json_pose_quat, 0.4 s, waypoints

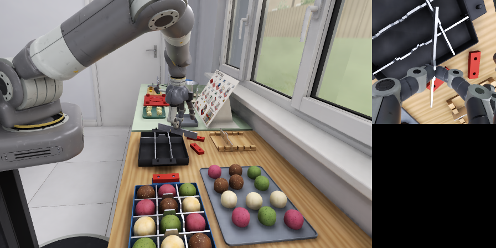R 523 130 121, 8 11 -99, 74 65 13, 0, tips 0 -11 175, 30 97 176, 0 10 177, -30 95 176. Base. Camera 182 -659 462, 40 84 -37, 91 -42 5
{"arm": {"position": [0.523, 0.130, 0.121], "rotation": [0.012, 0.410, 0.910, 0.067], "gripper": 0.000, "thumb": [0.000, -0.011, 0.175], "index": [0.030, 0.097, 0.176], "middle": [0.000, 0.010, 0.177], "ring": [-0.030, 0.095, 0.176]}, "base": [0.000, 0.000, 0.000]}

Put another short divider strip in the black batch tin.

{"arm": {"position": [0.473, 0.135, 0.119], "rotation": [-0.011, 0.201, 0.977, 0.066], "thumb": [0.000, 0.017, 0.159], "middle": [0.000, -0.031, 0.150]}}
